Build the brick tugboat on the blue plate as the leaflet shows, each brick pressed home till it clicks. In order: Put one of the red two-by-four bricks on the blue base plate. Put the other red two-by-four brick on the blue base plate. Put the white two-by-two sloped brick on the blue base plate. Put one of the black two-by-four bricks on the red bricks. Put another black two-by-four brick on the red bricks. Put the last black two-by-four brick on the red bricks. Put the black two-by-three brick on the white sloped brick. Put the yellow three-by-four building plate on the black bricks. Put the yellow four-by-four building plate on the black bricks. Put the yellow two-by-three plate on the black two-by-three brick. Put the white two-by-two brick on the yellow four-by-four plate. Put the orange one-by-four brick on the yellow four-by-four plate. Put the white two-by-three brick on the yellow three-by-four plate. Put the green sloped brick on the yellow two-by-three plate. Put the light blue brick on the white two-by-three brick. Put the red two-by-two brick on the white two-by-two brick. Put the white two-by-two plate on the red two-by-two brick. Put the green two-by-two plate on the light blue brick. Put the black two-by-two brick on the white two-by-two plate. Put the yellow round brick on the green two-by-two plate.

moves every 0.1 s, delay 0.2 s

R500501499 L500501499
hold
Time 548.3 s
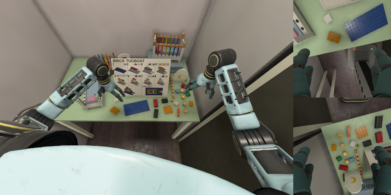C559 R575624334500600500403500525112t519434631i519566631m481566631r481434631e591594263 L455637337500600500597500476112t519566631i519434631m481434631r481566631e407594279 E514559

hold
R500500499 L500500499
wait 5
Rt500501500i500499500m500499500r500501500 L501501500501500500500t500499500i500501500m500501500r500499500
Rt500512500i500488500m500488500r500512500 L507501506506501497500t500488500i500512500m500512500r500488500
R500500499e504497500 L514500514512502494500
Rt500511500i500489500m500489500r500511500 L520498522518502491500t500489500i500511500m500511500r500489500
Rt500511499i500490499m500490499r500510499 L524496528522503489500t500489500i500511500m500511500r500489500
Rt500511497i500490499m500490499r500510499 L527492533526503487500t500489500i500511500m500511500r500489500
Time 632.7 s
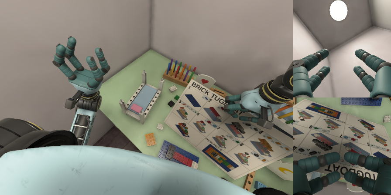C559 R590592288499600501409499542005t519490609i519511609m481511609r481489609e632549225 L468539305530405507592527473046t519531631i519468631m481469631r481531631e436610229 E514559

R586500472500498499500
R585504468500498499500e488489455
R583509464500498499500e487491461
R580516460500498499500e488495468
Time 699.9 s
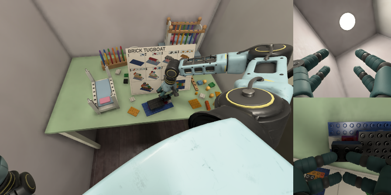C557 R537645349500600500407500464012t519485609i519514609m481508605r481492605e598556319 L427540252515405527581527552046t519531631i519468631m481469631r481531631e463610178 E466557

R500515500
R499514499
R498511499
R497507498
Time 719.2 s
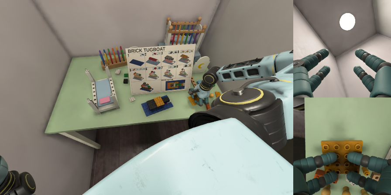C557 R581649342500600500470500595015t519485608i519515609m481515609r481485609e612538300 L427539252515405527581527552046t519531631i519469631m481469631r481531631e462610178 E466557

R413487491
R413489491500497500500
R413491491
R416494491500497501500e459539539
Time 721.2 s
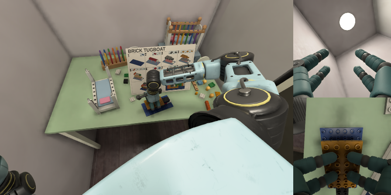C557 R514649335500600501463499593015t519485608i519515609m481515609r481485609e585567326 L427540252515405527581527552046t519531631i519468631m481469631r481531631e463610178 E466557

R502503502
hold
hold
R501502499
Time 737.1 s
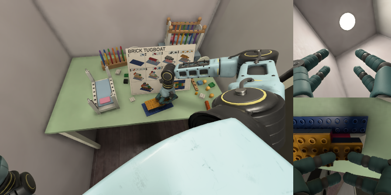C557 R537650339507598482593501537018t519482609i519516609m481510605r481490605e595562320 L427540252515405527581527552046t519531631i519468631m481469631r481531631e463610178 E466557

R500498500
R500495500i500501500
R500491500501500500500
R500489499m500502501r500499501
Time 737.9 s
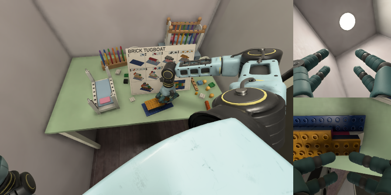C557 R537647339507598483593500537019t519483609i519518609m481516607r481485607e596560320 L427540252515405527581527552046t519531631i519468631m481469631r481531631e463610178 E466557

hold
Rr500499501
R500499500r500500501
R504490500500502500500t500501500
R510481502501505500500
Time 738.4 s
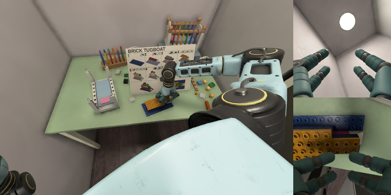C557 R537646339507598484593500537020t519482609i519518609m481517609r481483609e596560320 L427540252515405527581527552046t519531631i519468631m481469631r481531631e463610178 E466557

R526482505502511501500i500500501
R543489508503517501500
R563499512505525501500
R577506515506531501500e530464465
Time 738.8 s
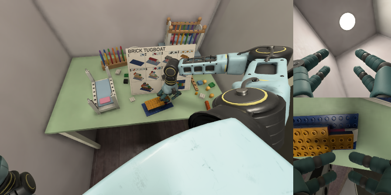C557 R540641339506599484594500533019t519483609i519518609m481517609r481483609e599556317 L427540252515405527581527552046t519531631i519468631m481469631r481531631e463610177 E466557

R587510517507535500500e525468465
R590512518508537500500
R588512517508536499500
R582513516507533498500
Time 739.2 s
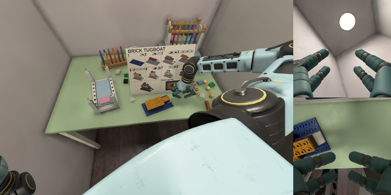C557 R562642344500599489600500502019t519483609i519518609m481517609r481483609e609545307 L427540252515405527581527552046t519531631i519468631m481469631r481531631e462610178 E466557

R569515513506528498500
R555520510505522498500
R536525507503515498500
R520527504502508498500
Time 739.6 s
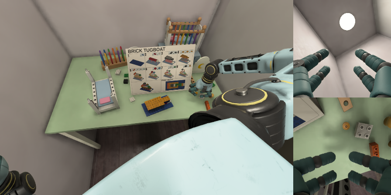C557 R589646350498600497593501464019t519483609i519518609m481518609r481483609e612539300 L427540252515405527581527552046t519531631i519468631m481469631r481531631e462610178 E466557

R509521502
hold
hold
hold
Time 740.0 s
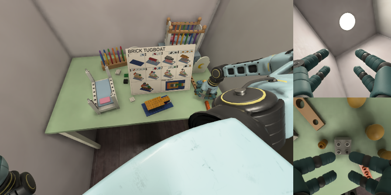C557 R599655352500600500588500452019t519483609i519518609m481518609r481483609e611543303 L427540252515405527581527552046t519531631i519468631m481469631r481531631e463610177 E466557

hold
hold
hold
hold
R499500499
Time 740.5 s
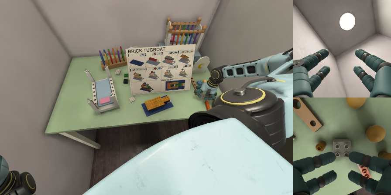C557 R599655352500600500588500452019t519483609i519518609m481518609r481483609e611543303 L427540252515405527581527552046t519531631i519468631m481469631r481531631e463610178 E466557

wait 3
R499505500500501500500
R499509500
R499511500
R500510499
R500508499
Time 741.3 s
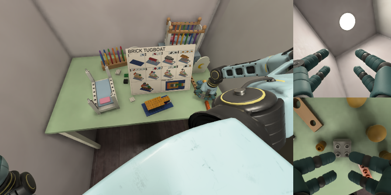C557 R599656352500600500587500451019t519483609i519518609m481518609r481483609e611543304 L427540252515405527581527552046t519531631i519468631m481469631r481531631e463610178 E466557

R500506499
hold
hold
hold
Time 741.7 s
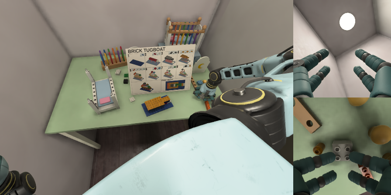C557 R599659352500600500587500451019t519483609i519518609m481518609r481483609e610545305 L427540252515405527581527552046t519531631i519468631m481469631r481531631e463610178 E466557

Rt500504501i500495500m500495501r500504500
Rt500503498i500494496m500495497r500506496
Rt500504500i500496499m500496500r500504499
Rt500505498i500493496m500493496r500507496
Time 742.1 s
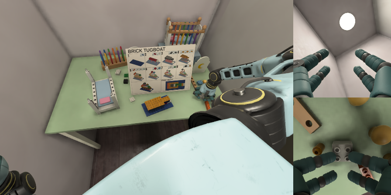C557 R599659352500600500587500451015t519485609i519516609m481516609r481485609e610545305 L427540252515405527581527552046t519531631i519468631m481469631r481531631e463610178 E466557

Rt500508495i500488492m500489493r500511493
Rt500509493i500486489m500489491r500511491
Rt500507494i500488491m500494496r500506496
R500498499t500506495i500490493m500499500r500500501
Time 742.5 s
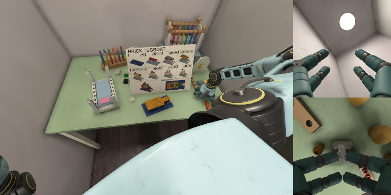C557 R599659352500600500587500451012t519486609i519514609m481507604r481494604e610545305 L427540252515405527581527552046t519531631i519469631m481469631r481531631e463610178 E466557

R500495500t500504497i500492495m500501502r500499502
R500489500i500493496m500502502r500498502
R499485500t500503498i500494496m500502501r500498501
R499483499m500502501
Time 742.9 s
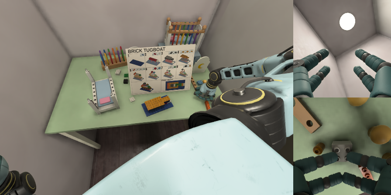C557 R599658352500600500587500451012t519486608i519514609m481507605r481493605e610544305 L427540252515405527581527552046t519531631i519469631m481469631r481531631e463610177 E466557

R499484499
R500489499
Ri500493496
Rm500499499r500501499
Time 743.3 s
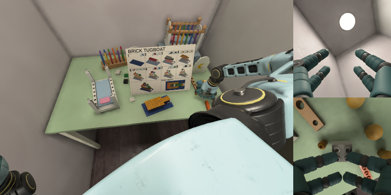C557 R599653352500600500587500451013t519486608i519514609m481509606r481492606e611542302 L427540252515405527581527552046t519531631i519468631m481469631r481531631e463610178 E466557

Rt500504498i500493495
hold
hold
R497491499500499500500
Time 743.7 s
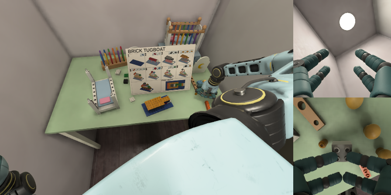C557 R599652352500600500587500451012t519486609i519514609m481508605r481492605e612541301 L427540252515405527581527552046t519531631i519468631m481469631r481531631e463610177 E466557

R491483498500497500500
R477480494500493500500
R462483490500488500500
R443487485500482500500e500499499
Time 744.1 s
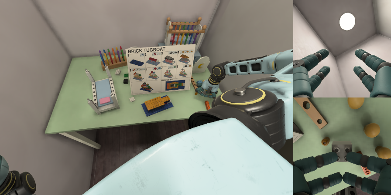C557 R597648351500600500588500453012t519486609i519514609m481508605r481492605e612539300 L427540252515405527581527552046t519531631i519468631m481469631r481531631e462610177 E466557

R430489482500478500500e498506505
R421490480500476500500e497512509
R418490479500475500500e493516517
R417490479500474501500
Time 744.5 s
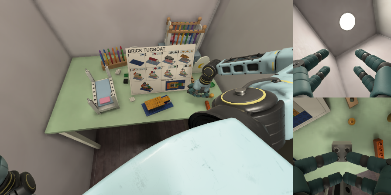C557 R579643347501600500596500471012t519486609i519514609m481508605r481492605e612538299 L427540252515405527581527552046t519531631i519468631m481469631r481531631e463610178 E466557

R417490479499474501500
R417492479499474501500
R418493479500474500500
R423495480500476501500
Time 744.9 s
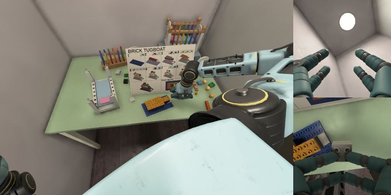C557 R552640340500600500600500500012t519486609i519514609m481508605r481492605e609544306 L427540252515405527581527552046t519531631i519469631m481469631r481531631e463610178 E466557

R431497482500478501500i500494497r500499501
R443500485500482501500
R456505488500486500500i500494496m500501500
R472512492500491500500
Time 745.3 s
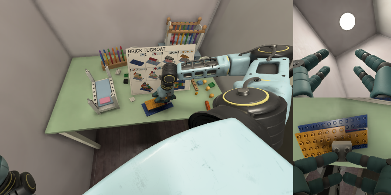C557 R528638334500600500596500527012t519486609i519514609m481508605r481492605e599556318 L427540252515405527581527552046t519531631i519468631m481469631r481531631e463610178 E466557

R484518496t500503498m500501501
R493516498
hold
hold
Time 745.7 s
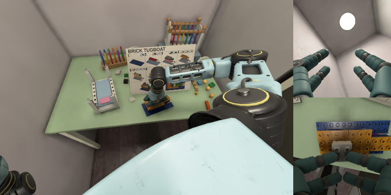C557 R518642332501600500593500537012t519486609i519514609m481509606r481492606e591564323 L427540252515405527581527552046t519531631i519468631m481469631r481531631e463610177 E466557

R501502499
hold
hold
hold
hold
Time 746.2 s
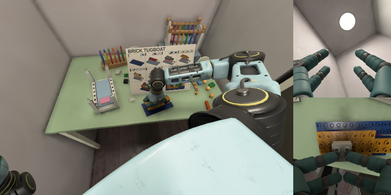C557 R518644332500600500593500537012t519486609i519514609m481509606r481492606e590565323 L427540252515405527581527552046t519531631i519468631m481469631r481531631e463610178 E466557

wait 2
R501503499500499500500
R501505499
R500506499
R500506500
R499504501
hold
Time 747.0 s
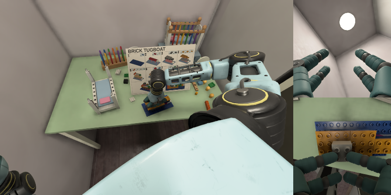C557 R518645332500600500593500537012t519486609i519514609m481509606r481492606e590565323 L427540252515405527581527552046t519531631i519468631m481469631r481531631e463610178 E466557

R501502501
R502502500
R502502499t500504497m500499499
R502502498500499500500i500493496r500501499
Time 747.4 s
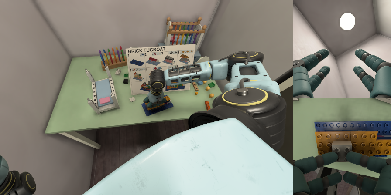C557 R518645332500600500593500537012t519486609i519514609m481509606r481492606e589565324 L427540252515405527581527552046t519531631i519468631m481469631r481531631e463610178 E466557

R500502497
R499502497m500499499
R498502498500500500500t500505497i500493495
R498502499
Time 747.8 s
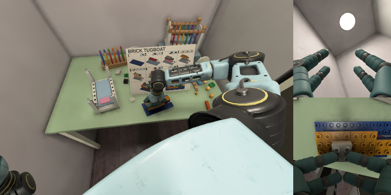C557 R518645332500600500592500538012t519486608i519514609m481509605r481492605e590565323 L427540252515405527581527552046t519531631i519468631m481469631r481531631e463610178 E466557

R498502501m500499500r500501500
hold
R500502501
R501503500
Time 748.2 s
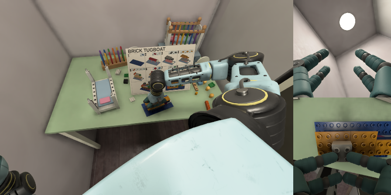C557 R518645332500600500593500538013t519486608i519514608m481508605r481493605e589566323 L427540252515405527581527552046t519531631i519468631m481469631r481531631e463610178 E466557

R501506500
R501509499
R501511499
R501511499
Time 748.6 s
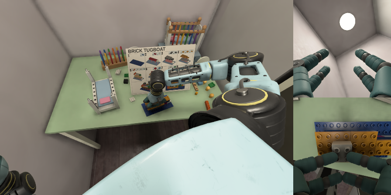C557 R518646332500600500592500538013t519486608i519514608m481508605r481493605e590566324 L427540252515405527581527552046t519531631i519468631m481469631r481531631e463610178 E466557

R501509500
Rt500505498i500491496m500498499r500502499
R502503500t500506497i500490495m500497498r500503498
R502500500i500489495
R501499500
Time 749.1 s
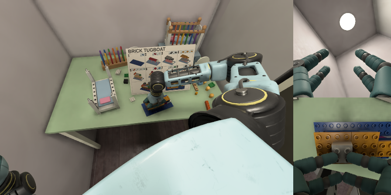C557 R518647332500600501592500538013t519486607i519514607m481508605r481493605e589566324 L427540252515405527581527552046t519531631i519468631m481469631r481531631e463610178 E466557

R501499500i500490495
Rm500499499r500501499
R500500499t500506497i500492495
Ri500493495m500501500r500499500
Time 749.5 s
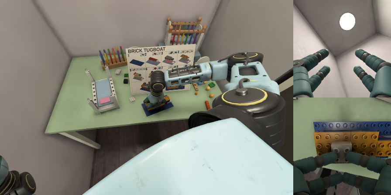C557 R518647332500600500592500538012t519485608i519513608m481507605r481494605e589566323 L427540252515405527581527552046t519531631i519468631m481469631r481531631e463610177 E466557

Rt500505497
Ri500494496m500501501r500499501
Rt500504498m500501501r500499501
Rt500502499i500497498
R500500500t500500499i500500499m500500499r500500499
Rt500498500i500502500m500502499r500498499
Rt500496500i500504500m500504500r500496500
R500500499m500505500r500495500
Rt500499500m500506502r500493502
Rm500505503r500494503
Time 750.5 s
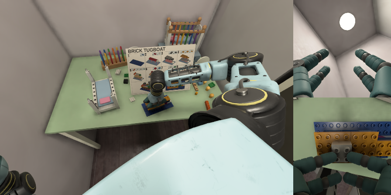C557 R518646332500600500592500538016t519484609i519515609m481510605r481491605e589566323 L427540252515405527581527552046t519531631i519468631m481469631r481531631e463610178 E466557

Rm500504503r500495503
R500499500
R500495500m500502501
R502488500t500504500i500495500m500496501r500504501
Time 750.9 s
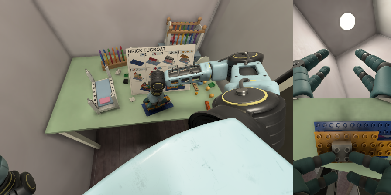C557 R518646332500600500592500538019t519483609i519518609m481516607r481484607e589566323 L427540252515405527581527552046t519531631i519468631m481469631r481531631e463610178 E466557

R506480499500501500500m500496501r500504501
R517478500500503500500t500504501m500496501r500504501
R531483502500505500500t500500501i500499500m500499500r500501500
R550492503500507500500t500504498i500494497m500494497r500506497
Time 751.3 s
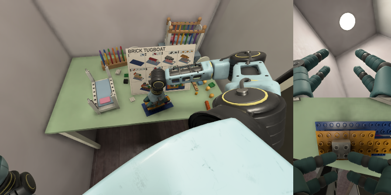C557 R519643332500600500593500538014t519485609i519515609m481514609r481485609e591564323 L427540252515405527581527552046t519531631i519468631m481469631r481531631e463610177 E466557

R567501504500509500500t500502500i500498500m500498500r500502500
R579507505500511500500t500504498i500495497m500494497r500506497
R584510505500512500500t500499501i500501501m500501501r500499501e534455458
R586510505500512499500t500500501r500499501e528459457
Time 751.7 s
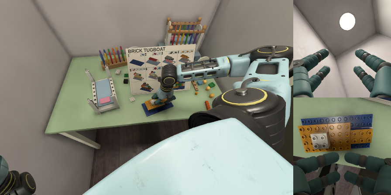C557 R532639333500600500595500531006t519489608i519511607m481510608r481490608e601555316 L427540252515405527581527552046t519531631i519468631m481469631r481531631e463610177 E466557

R587510505500512499500i500501502
R587510505500512500500m500501501
R587511505500512500500i500500501
R585511505500512499500
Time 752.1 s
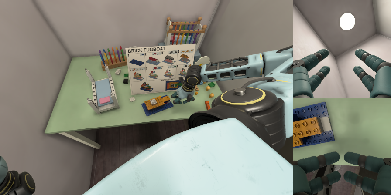C557 R560641335500600500598500518006t519489609i519511608m481511608r481490608e611540302 L427539252515405527581527552046t519531631i519468631m481469631r481531631e462610178 E466557

R582510506500512499500
R574513505500511499500
R561517504500509499500
R544522502500506499500
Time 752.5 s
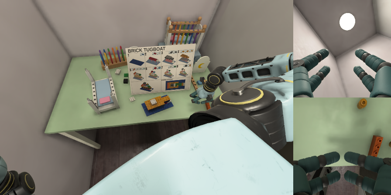C557 R588644336499600500600501505006t519489609i519511609m481511609r481489609e614532294 L427539252515405527581527552046t519531631i519468631m481469631r481531631e462610178 E466557

R526526502
R513523501
hold
R501507499
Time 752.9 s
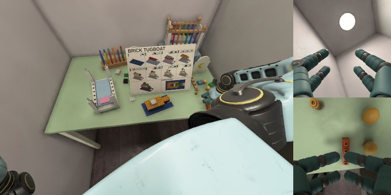C557 R605651337499600500600501496006t519489609i519511609m481511609r481489609e614534295 L427539252515405527581527552046t519531631i519468631m481469631r481531631e462610178 E466557

hold
hold
hold
hold
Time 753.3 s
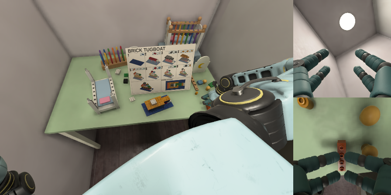C557 R606654338500600500600500496006t519489609i519511609m481511609r481489609e613536296 L427539252515405527581527552046t519531631i519468631m481469631r481531631e462610178 E466557

hold
R499500500
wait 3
R499505500
R499509500
R499511500
R500510500
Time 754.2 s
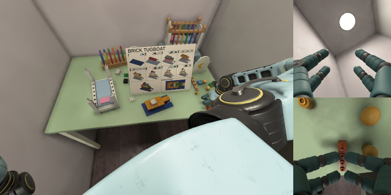C557 R606654338500600500600500496006t519489609i519511609m481511609r481489609e613536297 L427539252515405527581527552046t519531631i519468631m481469631r481531631e462610178 E466557

R500507499
R500505499
hold
R500502500
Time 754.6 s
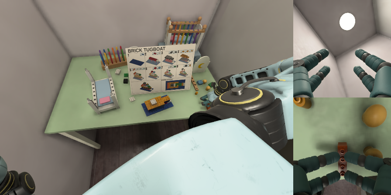C557 R606658338500600500600500496006t519489609i519511609m481511609r481489609e613538298 L427539252515405527581527552046t519531631i519468631m481469631r481531631e462610178 E466557

hold
Rt500505500i500495500m500495500r500505500
hold
Rt500505500i500495500m500495500
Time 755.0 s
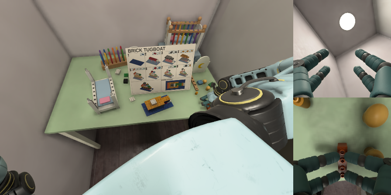C557 R606658338500600500600500496006t519489609i519511609m481511609r481489609e613538299 L427539252515405527581527552046t519531631i519468631m481469631r481531631e462610178 E466557

Rt500502498i500496497m500497498r500503498
Rt500503496i500495495m500496496r500504496
Rt500504496i500494495m500495495r500505496
R499500499i500494495r500505496
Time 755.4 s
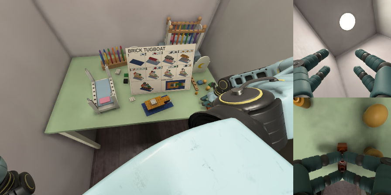C557 R606658338500600500600500496000t519492610i519508610m481508610r481493609e613538299 L427539252515405527581527552046t519531631i519468631m481469631r481531631e462610178 E466557

R499497499i500493495m500494495r500506496
R500492499t500505496r500506495
R500487500i500492494m500493494r500507495
R500484500e504491488
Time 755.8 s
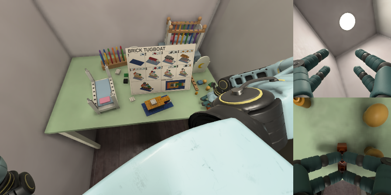C557 R606658338500600500600500496000t519492609i519508609m481508609r481493609e613538299 L427539252515405527581527552046t519531631i519469631m481469631r481531631e462610178 E466557

R499483500t500506495i500491493m500491493r500508494
R499487499
R499492499t500507495i500490492m500490492r500509493
hold
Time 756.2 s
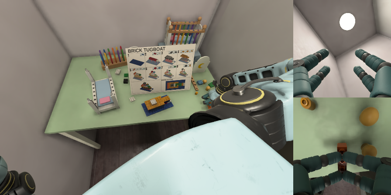C557 R606653338500600500600500496000t519492609i519508609m481508609r481493609e614535295 L427539252515405527581527552046t519531631i519468631m481469631r481531631e462610178 E466557

Rt500508494i500489491m500489491r500510492
Ri500488490r500511491
Rm500488490
R500499500t500509493i500487489m500488489r500512490
R497492500
R491483499500499500500i500486488m500487488r500513489
